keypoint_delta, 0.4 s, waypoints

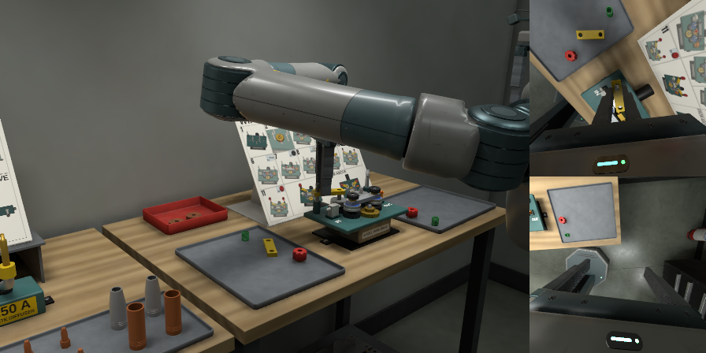R 698 178 1333, 0 100 0, 89 0 46, 128. L 144 378 1168, 0 100 -1, -26 1 97, 21. Base. Camera 499, 0 29 96, 100 -1 0

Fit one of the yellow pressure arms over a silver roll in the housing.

R500500500500500500500500500 L500517500505499480494500520 B500500500
